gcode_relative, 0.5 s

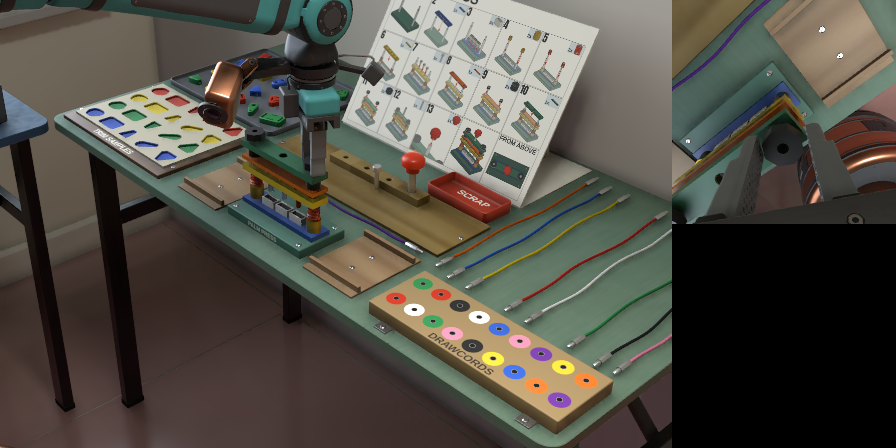R 678 -32 136, 0 -1 -100, -40 -92 1, 36. Base. Camera -113 -1031 811, 55 65 -52, 77 -64 1

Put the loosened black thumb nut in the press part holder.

G91 G1 X0.6 Y0.3 Z-0.1 A0.2 B-0.1 C-55.3 S35.7
